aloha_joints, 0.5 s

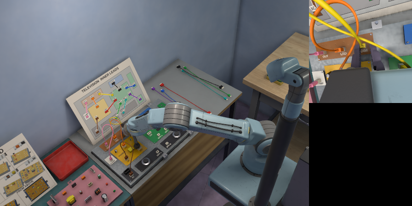R joints -52 59 -33 93 -36 -3 80, 669 287 52, 67 1 -74, 1 -100 0, 20. Torso joints 574. Base. Camera -267 877 1343, 53 -46 -71, -71 -70 -7
[-0.905, 1.029, -0.583, 1.630, -0.626, -0.055, 1.389, 0.28, 0.574, 0.000, 0.000, 0.000]

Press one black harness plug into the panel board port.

[-0.700, 0.785, -0.240, 1.700, -0.733, 0.239, 1.129, 0.40, 0.573, 0.000, 0.000, 0.000]
